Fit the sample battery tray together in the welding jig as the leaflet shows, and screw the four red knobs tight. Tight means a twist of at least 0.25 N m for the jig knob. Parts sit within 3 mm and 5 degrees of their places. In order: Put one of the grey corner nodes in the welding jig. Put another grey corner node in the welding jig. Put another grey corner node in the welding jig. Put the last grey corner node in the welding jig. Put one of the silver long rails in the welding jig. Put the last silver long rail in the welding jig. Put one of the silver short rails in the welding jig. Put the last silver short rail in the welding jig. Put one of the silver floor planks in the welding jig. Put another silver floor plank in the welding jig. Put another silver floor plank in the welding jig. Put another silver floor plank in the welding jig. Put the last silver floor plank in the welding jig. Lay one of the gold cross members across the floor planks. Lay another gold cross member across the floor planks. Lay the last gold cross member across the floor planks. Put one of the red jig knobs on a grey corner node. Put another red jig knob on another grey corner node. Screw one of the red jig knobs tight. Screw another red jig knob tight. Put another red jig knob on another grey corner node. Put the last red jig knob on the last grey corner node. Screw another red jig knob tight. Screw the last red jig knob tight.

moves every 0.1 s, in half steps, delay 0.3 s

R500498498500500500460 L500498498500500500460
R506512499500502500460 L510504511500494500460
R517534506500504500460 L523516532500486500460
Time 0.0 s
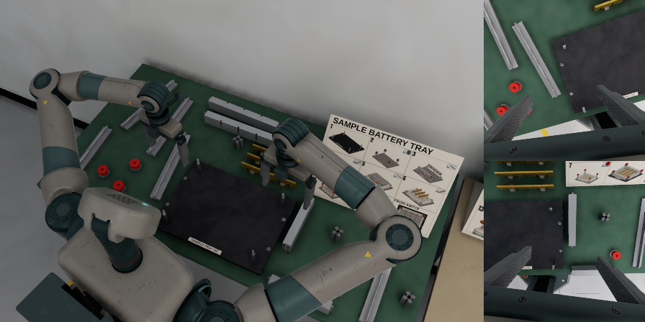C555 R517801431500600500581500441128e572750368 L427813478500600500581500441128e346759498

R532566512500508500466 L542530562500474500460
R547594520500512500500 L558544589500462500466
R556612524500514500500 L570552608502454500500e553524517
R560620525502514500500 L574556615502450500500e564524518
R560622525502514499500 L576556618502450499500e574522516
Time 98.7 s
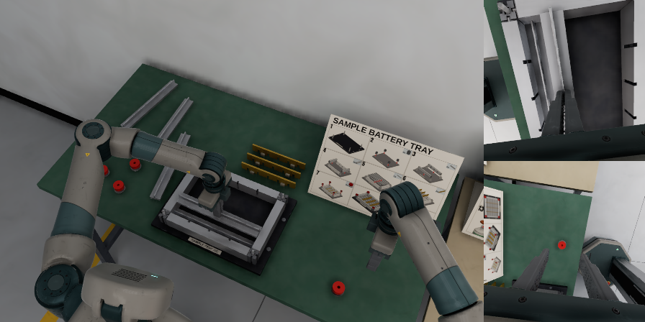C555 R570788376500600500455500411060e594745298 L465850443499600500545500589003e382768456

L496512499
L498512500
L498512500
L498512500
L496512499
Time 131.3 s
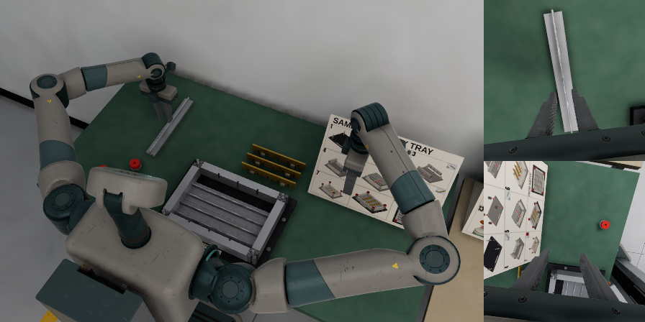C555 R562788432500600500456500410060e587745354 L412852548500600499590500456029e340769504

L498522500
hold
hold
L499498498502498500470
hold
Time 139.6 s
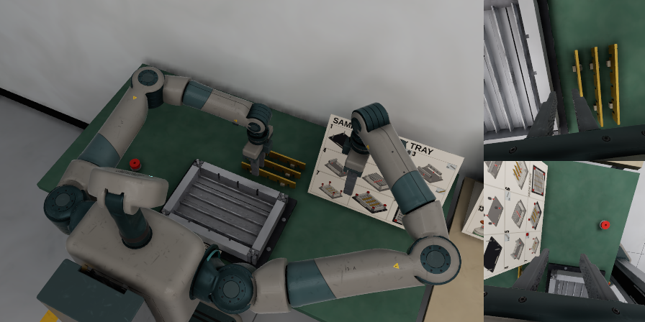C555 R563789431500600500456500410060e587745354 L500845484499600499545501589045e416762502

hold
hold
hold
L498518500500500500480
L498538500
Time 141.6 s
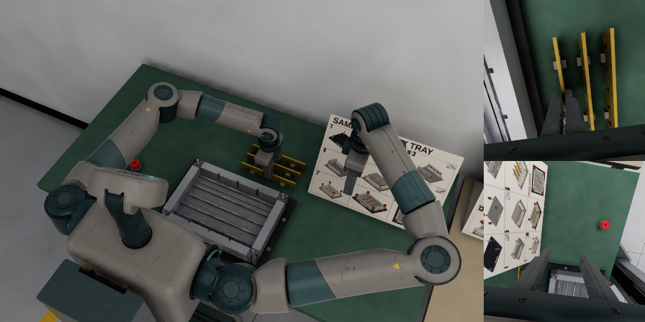C555 R563788431500600500456500410060e587745354 L507863489500600500545500589005e425775498

L498480500
L498460500
L499428498
L495404497500502500500e498442501
L488380489500510500500e487424503
L476372480500524500500
L457398458500546500500
L440438444500568502500
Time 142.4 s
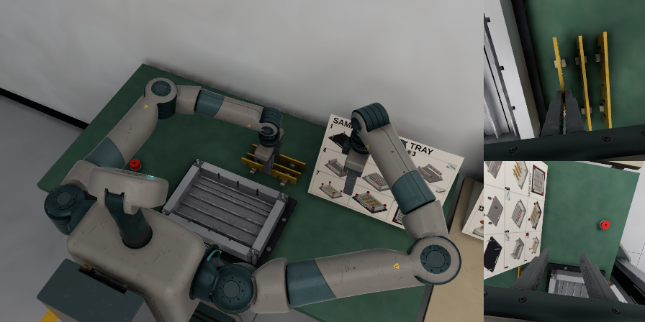C555 R563788431500600500456500410060e587745354 L507854489500600500545500589005e424769499

L429478431500582502500
L425498428500586502500
L423508427498588501500
L424510425498588501500
L424512425498588501500
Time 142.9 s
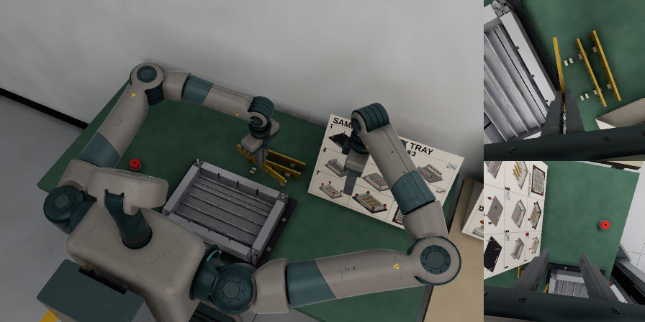C555 R562788431500600500456500410060e587745354 L499835480500600501573499568005e416757501

L424512425500588502500
L423512427500586502500e475504508
L425512428500584502500
L435518437500576502500
L447524448498562501500
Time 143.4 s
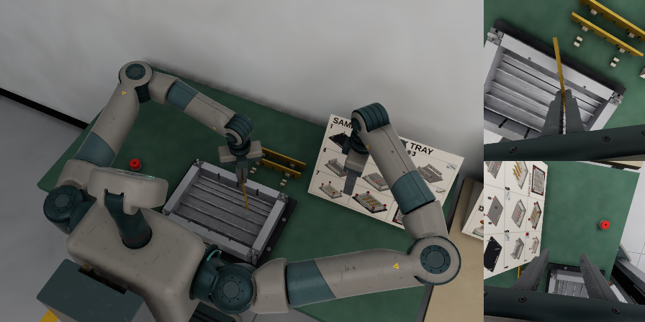C555 R562788431500600500456500410060e587745354 L483837465501600501600499510005e408758504

L464534464498542501500
L476536480500524500500
L488528491500510500500
hold
hold
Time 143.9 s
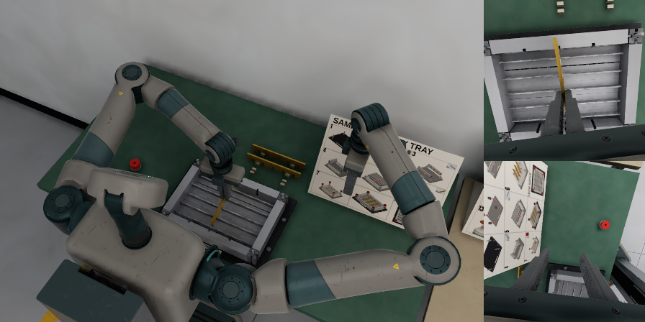C555 R562788431500600500456500410060e587745354 L470842453500600500591500459005e405761505

hold
hold
L496492499498500501500
L494488499496500501500
L494492499496500501500
L496502499
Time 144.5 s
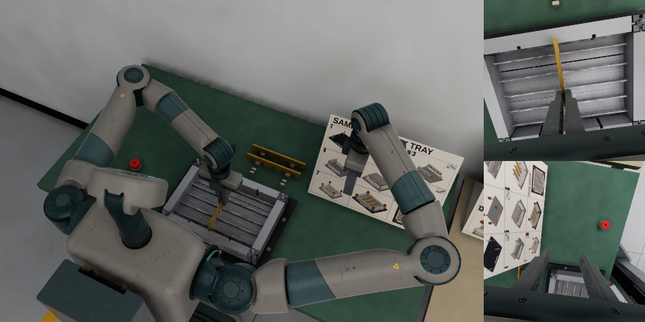C555 R562788431500600500456500410060e587745354 L469846452500600500589500455005e405764506

L498508500
L500508502
L499504504502500499500
L500504502504500499500
L498506500505500497500
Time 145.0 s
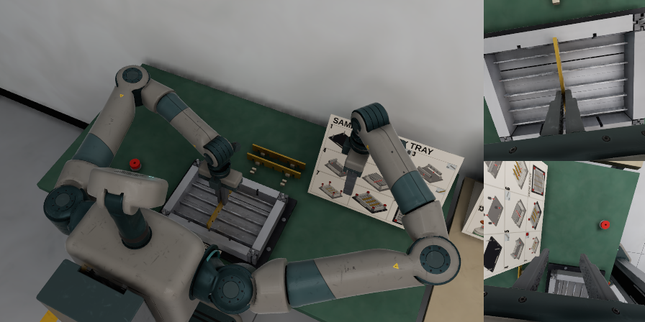C555 R562788431500600500456500410060e587745354 L469846452499600498589500455005e404764506

L497508495
L497510495
L497512497
L498512500
L496514499
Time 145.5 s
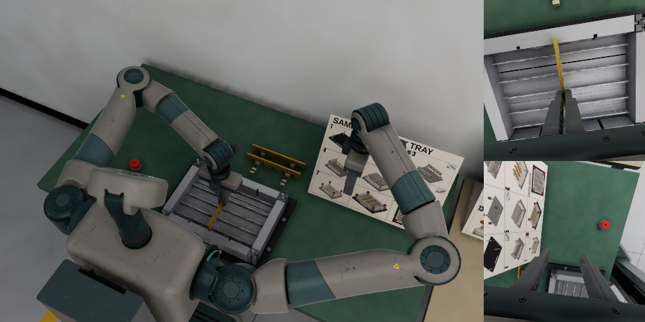C555 R563788431500600500456500410060e587745354 L469847452500600500589500455005e405765506

L498512500
L496512499
L498512500
L498512500
L498512500
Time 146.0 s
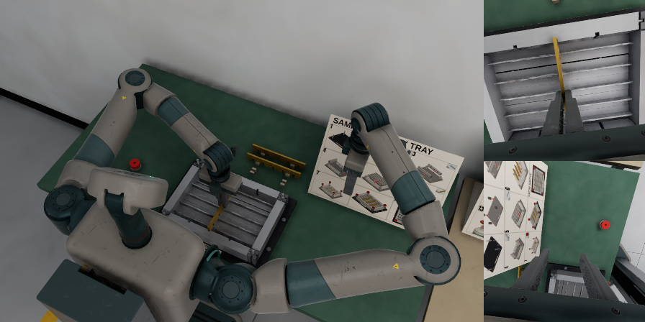C555 R563788431500600500456500410060e587745354 L469851452500600500589500455005e405767506

L497512497e504506499
L496512499e505502497
L496512499e502508500
L498514500e502510500
L498512500
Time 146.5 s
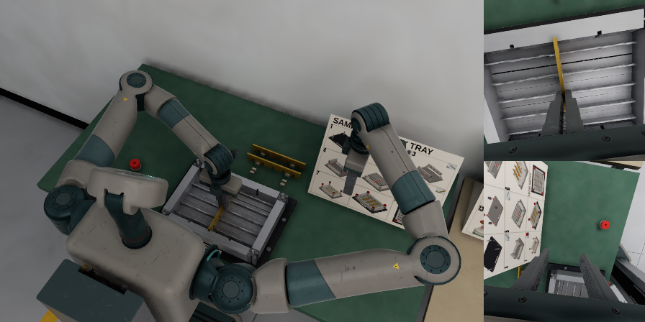C555 R563788431500600500456500410060e587745354 L469854452500600500589500455005e405769506

L498510500
hold
hold
L498500500500500500517
L498496500
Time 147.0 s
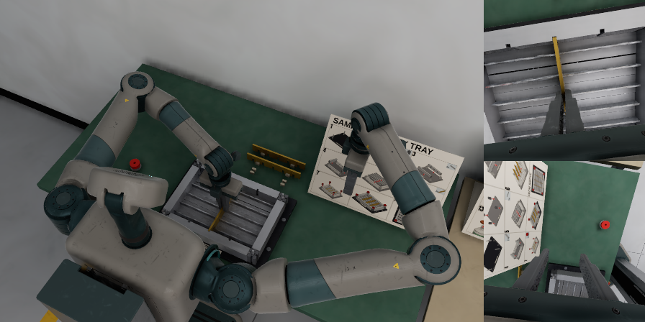C555 R563788431500600500456500410060e587745354 L469856452500600500589500455005e406771506

L498488500
L498478500
L500456500500498498500
L506438508500492500500
L525438531500470500500
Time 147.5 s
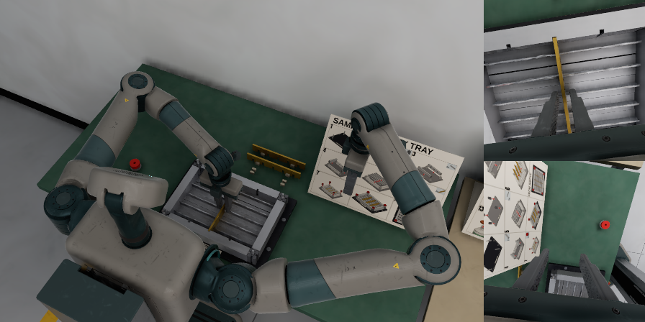C555 R563788431500600500456500410060e587745354 L469856452500600500589500455022e406770506

L548452555500446500500
L566474576500428500500
L572488582500420500500
L574496584500418500500
L574498584500418498530e533504490
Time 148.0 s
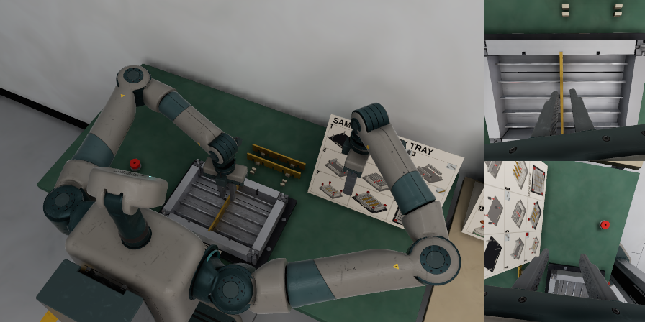C555 R562788431500600500456500410060e587745354 L474845458500600500596500473022e405764506

L574498584502420499500e536502488
L574500584502420499500e545502484
L572500584502420499500
L574500584502420499500
L574498584502420499500
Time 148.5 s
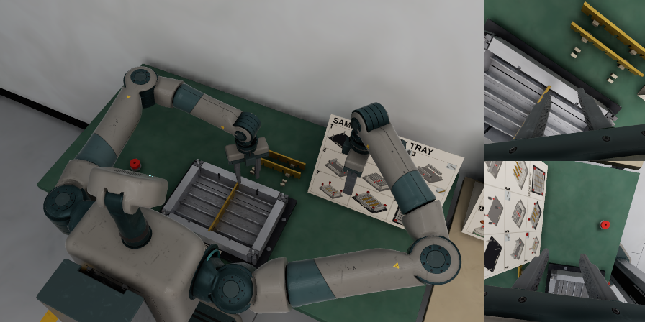C555 R562788431500600500456500410060e587745354 L491844476500600499595501532052e410764504

L572500582502422499500
L561498571502432499500
L546498555502448499500
L525498531503468497500
L511498515
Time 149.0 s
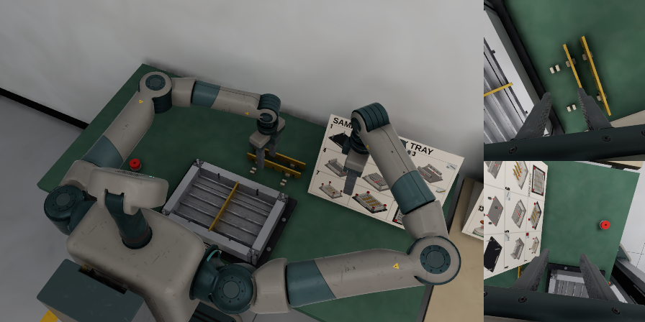C555 R563788431500600500456500410060e587745354 L507845493499600499561501579052e422765499

hold
hold
hold
L499518498500500500480
L499538498
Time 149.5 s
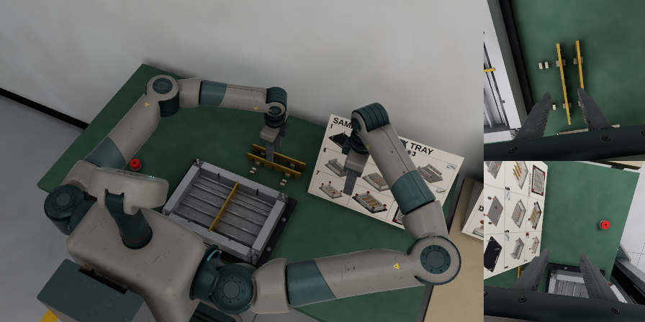C555 R562788431500600500456500410060e587745354 L512845499500600500545500589052e427766497

L499562496
L499572498
L499568498
L499558498
L498540500
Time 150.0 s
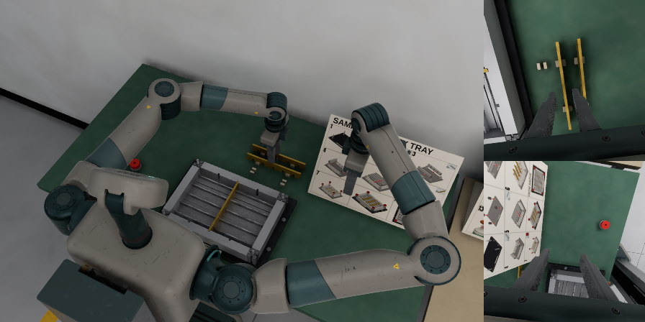C555 R563788431500600500456500410060e587745354 L512852499500600500545500589032e427770497

L496528499
L496514499
hold
hold
L498498500500500500468
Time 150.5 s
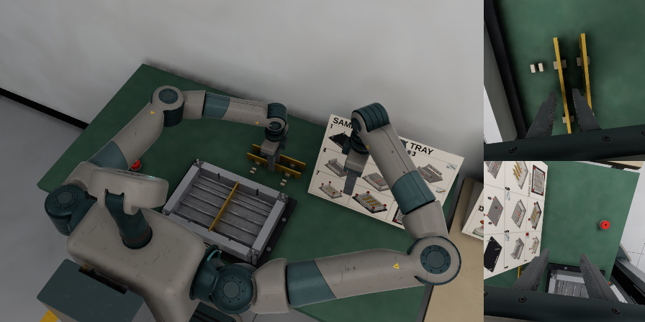C555 R563788431500600500456500410060e587745354 L512862499500600500545500589032e428777496

hold
hold
hold
hold
hold
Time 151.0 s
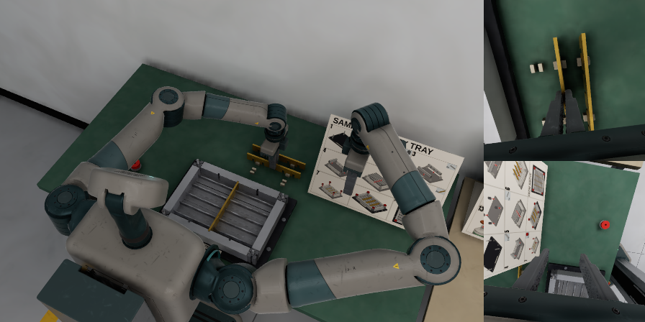C555 R563788431500600500456500410060e587745354 L512863499500600500545500589005e428777496

L498480500
L498460500
L498430500
L495410495500498500500
L487394478500484500500
L478392457500466500500
L466418430500446500500
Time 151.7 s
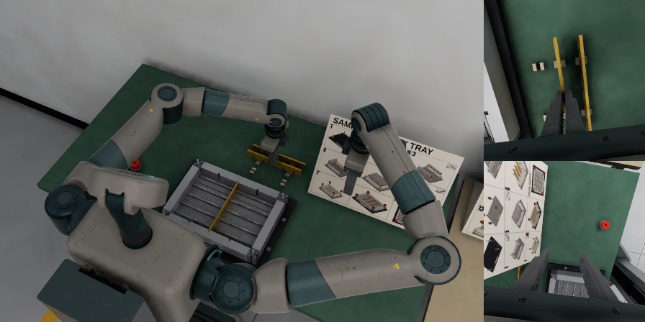C555 R563788431500600500456500410060e587745354 L512856499500600500545500589005e428774496

L456454411500430500500
L449484399498420501500e477472509
L448496394498416501500e482476506
L448500394498414501500
L448500392498416500500
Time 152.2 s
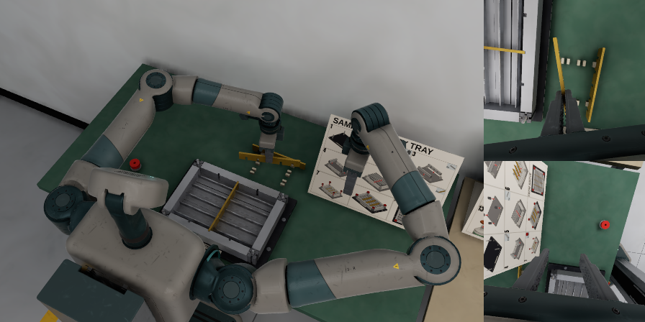C555 R562788431500600500456500410060e587745354 L507839487501600501514499599005e423762499

L448500394498416500500
L448500392498416500500
L446500394498414501500
L449502397498416501500
L455510408498426501500
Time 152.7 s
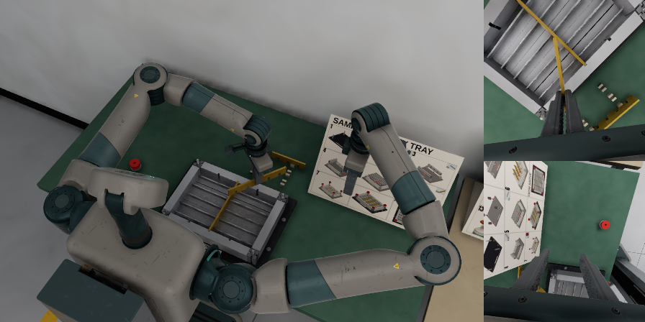C555 R563788431500600500456500410060e587745354 L496839465501600501453500588005e419757500

L463520423500440500500
L474530448500460500500
L483532469500478500500e516512494
L491524487498490500500
hold
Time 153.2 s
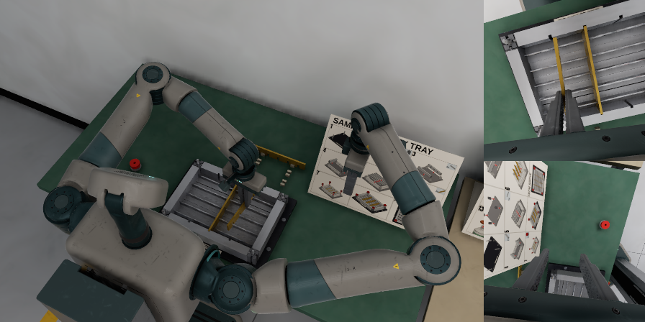C555 R563788431500600500456500410060e587745354 L487842446500600501414500551005e422754498

hold
L499498498500500500500
L499498498
hold
L498498500498500501500
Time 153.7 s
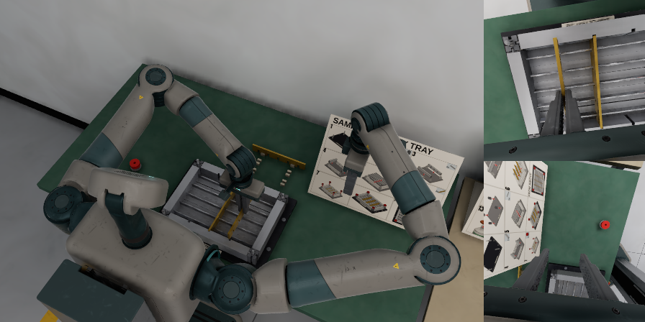C555 R562788431500600500456500410060e587745354 L485846444500600500411500545005e423756498

L496500499495500503500
L496504499
L497508497
L498510500
L501506502500500498500
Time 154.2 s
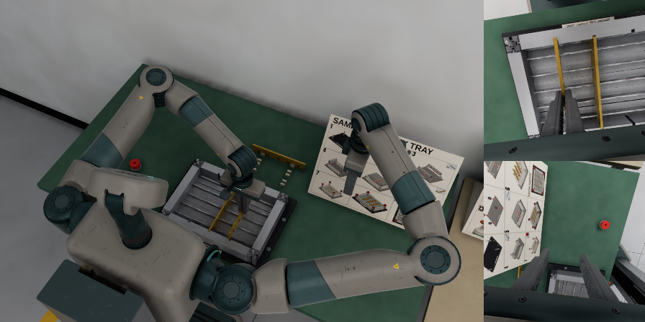C555 R563788431500600500456500410060e587745354 L486846443499600498411500545005e424756497

L501504504502500499500
L500504502503500497500
L498506500505500497500
L497508497
L497510497
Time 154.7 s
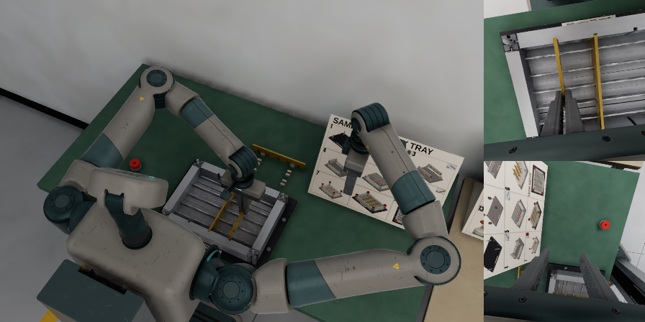C555 R562788431500600500456500410060e587745354 L486848444499600498411500545005e424758498

L497512497
L497512497
L497512497
L496512499
L498512500
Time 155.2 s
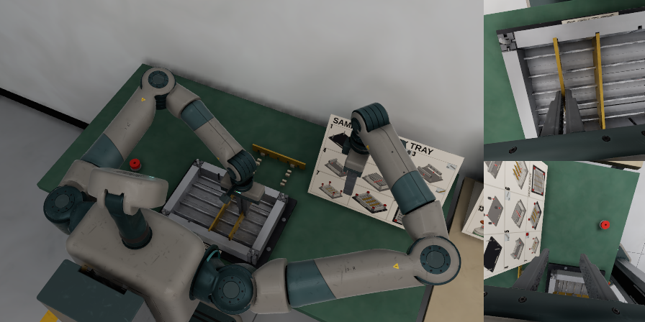C555 R563788431500600500456500410060e587745354 L486850444500600500411500545005e424759497

L498512500
L498512500
L498512500
L498514500
L498514500
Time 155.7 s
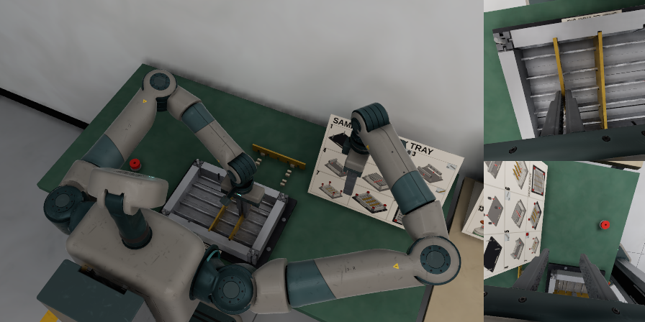C555 R563788431500600500456500410060e587745354 L486853444500600500411500545005e425761497

L496510499
hold
hold
L498498500
hold
